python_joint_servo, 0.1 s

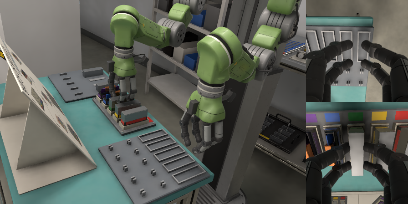R joints -25 10 30 74 117 151 52, 495 -6 67, 0 0 -100, 1 100 0, 16, tips 19 -16 146, 18 16 146, -18 16 146, -18 -16 146. L joints 19 -14 59 71 111 159 0, 450 328 97, 1 0 -100, 2 100 0, 13, tips 19 14 146, 18 -15 146, -18 -15 146, -18 15 146. Torso joints 792. Base. Camera 890 718 542, -51 -70 -51, -84 54 10
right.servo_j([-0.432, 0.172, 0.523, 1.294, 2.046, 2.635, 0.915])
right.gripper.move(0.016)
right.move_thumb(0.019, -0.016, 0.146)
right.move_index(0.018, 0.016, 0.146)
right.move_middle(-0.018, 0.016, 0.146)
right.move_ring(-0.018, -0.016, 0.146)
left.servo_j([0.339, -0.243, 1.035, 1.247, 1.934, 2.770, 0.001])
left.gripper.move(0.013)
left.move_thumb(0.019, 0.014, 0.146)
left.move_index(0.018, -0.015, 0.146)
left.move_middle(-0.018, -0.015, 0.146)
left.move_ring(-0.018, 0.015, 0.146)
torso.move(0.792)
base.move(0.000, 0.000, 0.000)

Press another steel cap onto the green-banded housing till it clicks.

right.servo_j([-0.431, 0.178, 0.497, 1.296, 2.068, 2.610, 0.934])
right.gripper.move(0.001)
right.move_thumb(0.019, 0.014, 0.129)
right.move_index(0.018, -0.027, 0.117)
right.move_middle(-0.018, -0.026, 0.118)
right.move_ring(-0.018, 0.028, 0.116)
left.servo_j([0.337, -0.235, 1.034, 1.238, 1.933, 2.771, 0.001])
torso.move(0.791)
